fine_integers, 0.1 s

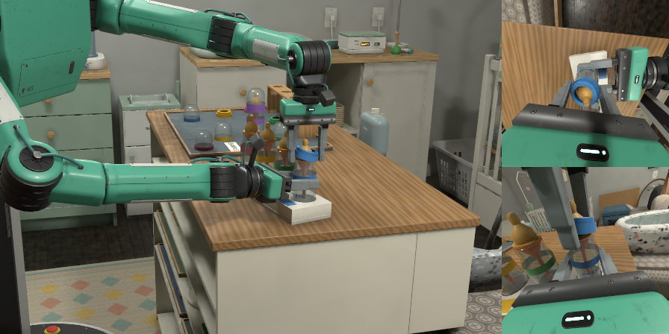R 745 42 917, 66 74 -13, 75 -67 0, 49. L 744 41 973, 1 1 -100, -87 -50 -1, 54. Base. Camera 1117 -1316 1385, -33 90 -30, 94 35 1
74524,4169,91713,-18488,-8278,-16257,4928,74439,4054,97274,-27128,15692,-30,5352,0,0,0

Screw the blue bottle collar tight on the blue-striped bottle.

74619,4251,91669,-18546,-8307,-16141,3961,74176,3957,96864,-22389,22039,46,4349,-4,0,-1
